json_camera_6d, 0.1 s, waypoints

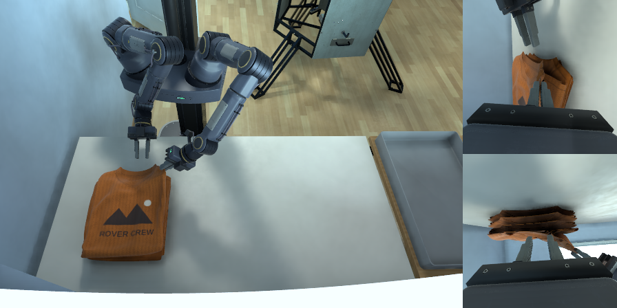R -372 7 1225, 2 99 -14, 100 -2 5, 30. L -261 52 1142, -77 38 52, 64 39 66, 3. Base. Camera 1132, 3 -54 -84
{"right": {"position": [-0.372, 0.007, 1.225], "rotation": [-0.052, 0.142, 0.988, 0.998, -0.015, 0.055], "gripper": 0.030}, "left": {"position": [-0.261, 0.052, 1.142], "rotation": [-0.043, -0.838, 0.544, 0.642, 0.394, 0.658], "gripper": 0.003}, "base": [0.000, 0.000, 0.000]}

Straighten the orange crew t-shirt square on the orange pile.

{"right": {"position": [-0.386, 0.003, 1.228], "rotation": [-0.051, 0.127, 0.991, 0.998, -0.016, 0.054], "gripper": 0.030}, "left": {"position": [-0.258, 0.055, 1.151], "rotation": [-0.042, -0.840, 0.542, 0.653, 0.387, 0.651], "gripper": 0.000}, "base": [-0.001, 0.000, 0.000]}
